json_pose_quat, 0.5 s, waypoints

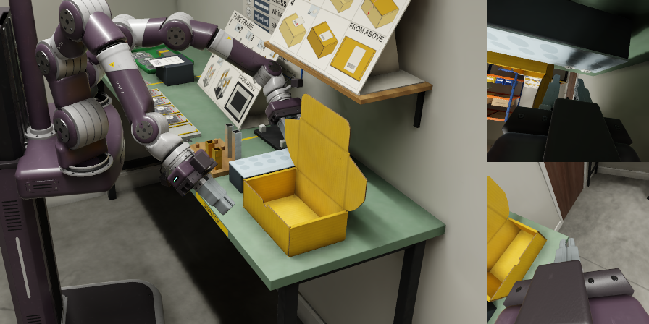R 355 -508 965, 62 -51 -60, -64 -77 -1, 4. L 616 -140 905, 22 -77 -59, 96 29 -2, 32. Base. Camera 184 -1577 1658, 17 86 -48, 98 -19 0
{"right": {"position": [0.355, -0.508, 0.965], "rotation": [0.148, 0.842, -0.304, 0.420], "gripper": 0.004}, "left": {"position": [0.616, -0.140, 0.905], "rotation": [0.355, 0.528, 0.720, -0.277], "gripper": 0.032}, "base": [0.000, 0.000, 0.000]}

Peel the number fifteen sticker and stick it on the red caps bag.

{"right": {"gripper": 0.007}, "left": {"position": [0.624, -0.156, 0.902], "rotation": [0.362, 0.543, 0.706, -0.277]}}
